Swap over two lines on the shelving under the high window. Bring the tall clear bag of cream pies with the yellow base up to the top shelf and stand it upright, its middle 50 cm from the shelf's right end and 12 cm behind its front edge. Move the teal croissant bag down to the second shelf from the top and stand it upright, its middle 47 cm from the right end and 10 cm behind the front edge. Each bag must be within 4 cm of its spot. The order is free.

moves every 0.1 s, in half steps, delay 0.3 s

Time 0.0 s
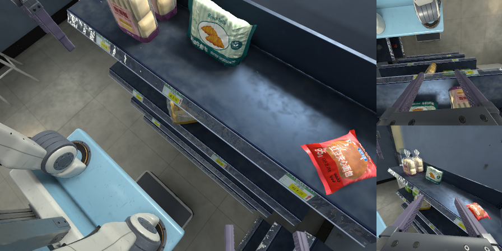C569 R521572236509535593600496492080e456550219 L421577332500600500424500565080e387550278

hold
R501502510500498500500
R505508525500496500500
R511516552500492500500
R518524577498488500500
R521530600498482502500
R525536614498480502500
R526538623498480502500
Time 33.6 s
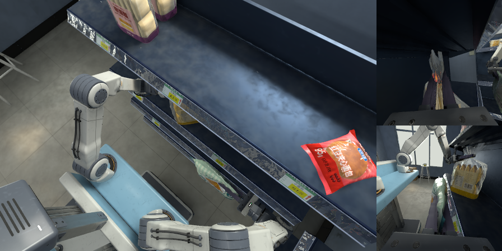C569 R519699262427522565567501574005e516630220 L494670353595480478477501403010e412626327

hold
hold
hold
hold
L500498500498500500504
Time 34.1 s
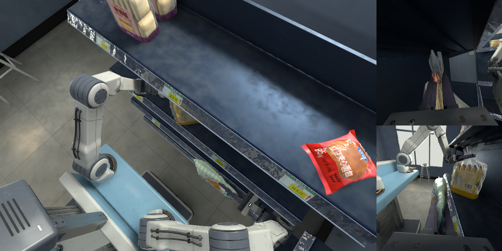C569 R519699262427522565567501574005e516630220 L494670353595480478477501403010e412626327

hold
hold
L500498498500500498500
hold
hold
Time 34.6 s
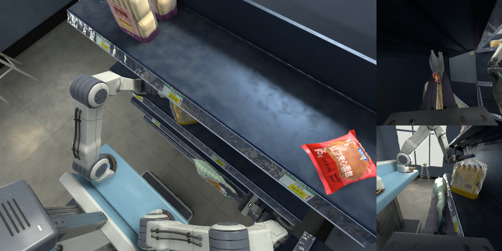C569 R519699262427522565567501574005e516630220 L494670353595480478477500403009e412626327

hold
hold
hold
hold
hold
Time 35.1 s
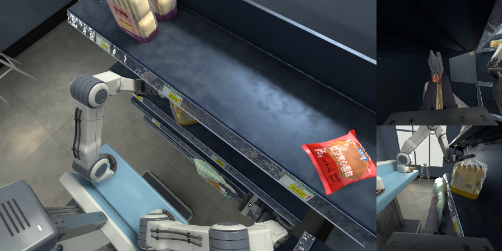C569 R519699262427522565567501574005e516630220 L495670353595479478477500403009e413626327

hold
hold
hold
hold
hold
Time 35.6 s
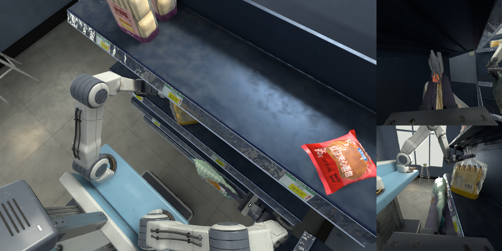C569 R519699262427522565567501574005e516630220 L495671353595479478477500403009e413626327

hold
hold
hold
hold
hold
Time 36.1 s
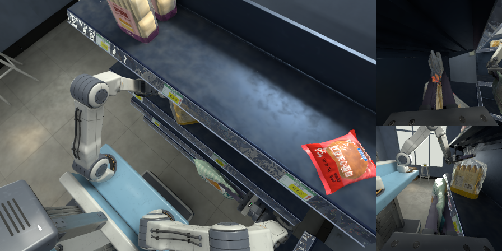C569 R519699262427522565567501574005e516630220 L495671353595479478477500403009e413626327

hold
hold
hold
hold
hold
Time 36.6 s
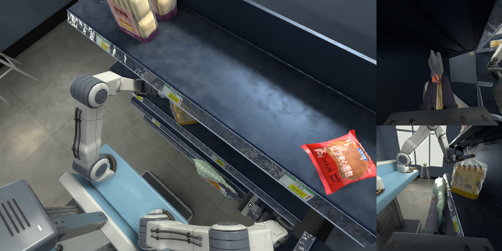C569 R519699262427522565567501574005e516630220 L495671353595479478477500403009e413626327

hold
hold
hold
hold
hold
hold
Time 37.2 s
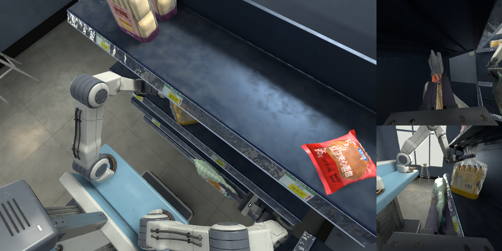C569 R519699262427522565567501574005e516630220 L495671353595479478477500403009e413626327

hold
hold
hold
hold
hold
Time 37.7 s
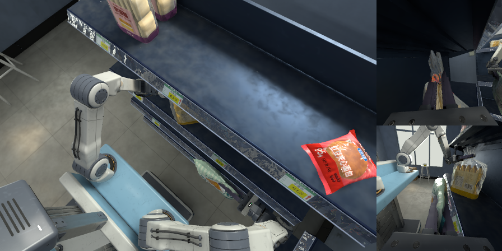C569 R519699262427522565567501574005e516630220 L495671353595479478477500403008e413626327

L500496500500500500504
hold
hold
hold
hold
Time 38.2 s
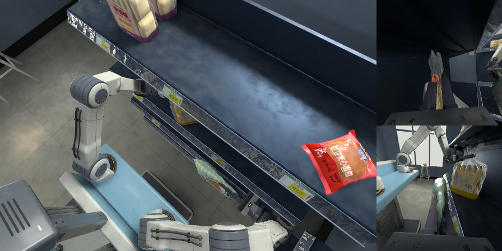C569 R519699262427522565567501574005e516630220 L495670353595479478477500403008e413626327

hold
R504502515502500500500 L490498486500502498500
R511504534502502500500 L476498472498504498500
R525506564504504503500 L453496447499506496500
R536508588503508505500 L435494426499510496500
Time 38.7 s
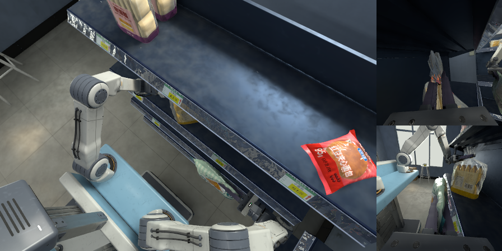C569 R519699262427522565567501574005e516630220 L495670353595479478477500403007e412626327

R546510609505510505500 L424494409499514496500
R548512620506510503500 L417492398499520496500
R549514626506512503500 L417492388500526498500
R550514624506512503500 L419492382500534500500
R545520611504512503500 L424490380502538502500
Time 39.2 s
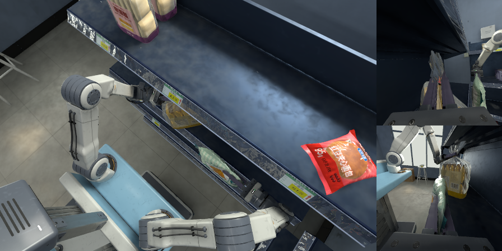C569 R525701277429519568569500572005e520635227 L484670341594477473473500404007e408621323

R540526594 L429484385502540502500
R527538564498508498500 L439464403502536502500
R517548539495506495500 L454440423502528502500
R508548517491504493500 L473410450502518502500
R503544506491502491500 L490388470502510502500
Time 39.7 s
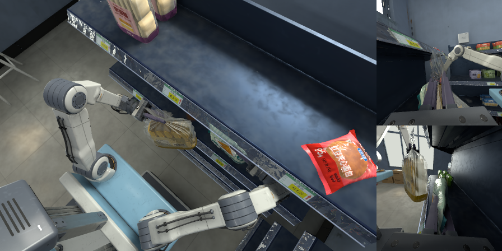C569 R536705303433516573574499568005e525647240 L466668315585478452451500413007e401616316

R502534500491500491500 L500372486502504502500
R500524498489500490500 L503366490
R500516498489500490500 L503364492502500500500
R500514498489500490500 L503364492500498500500
R500512498493500493500 L503364492500498502500
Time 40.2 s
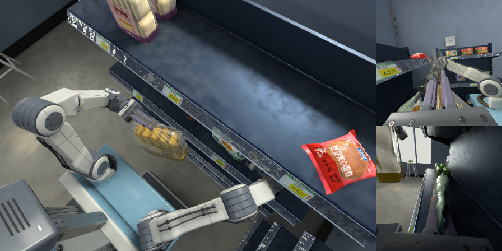C569 R538715308436524573575499566005e527651243 L460649304578482441440500420007e393607295

R500512500495500495500 L505366493500498502504
R498518500495498493500 L505366493502500502500
R496526497493498489500 L505366493
R497534495494498487500 L503364492500500500500
R497536495496498487500 L505366495500498500500
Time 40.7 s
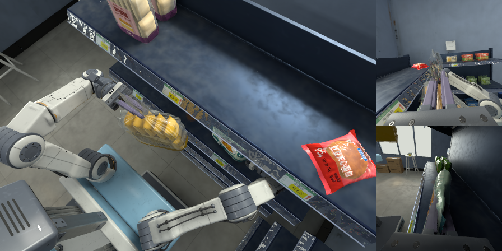C569 R539718308438532572575499566005e526650243 L461621303579484441440500420007e386605275

R496536497495496489500 L505366495500498502500
R496534497495496489500 L505368493502498502500
R496530497495498491500 L505372493
R496526497495498493500 L505382495500500500500
R496520499497500495500 L503406496500500500500
